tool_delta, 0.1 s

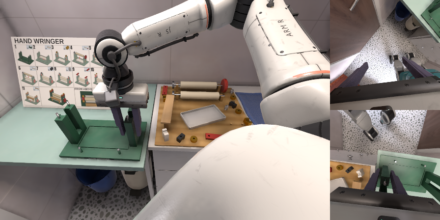R -109 368 309, 0 100 0, -100 0 5, 40. L -388 158 -116, 0 100 0, 67 0 74, 128. Base. Head -48 42. Camera 1334, 0 67 74, 100 0 0

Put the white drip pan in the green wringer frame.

R500500451 L500500500
